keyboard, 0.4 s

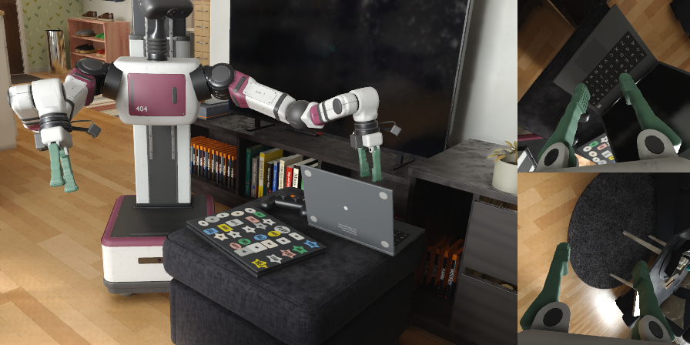R -416 431 1087, 23 87 -44, 8 -47 -88, 100. L 334 486 1382, 18 98 -8, 31 -13 -94, 50. Camera 1047, 1 34 94, 100 -4 0

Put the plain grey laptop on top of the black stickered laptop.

R> d3 L> a39 r55 s60 e20 l6
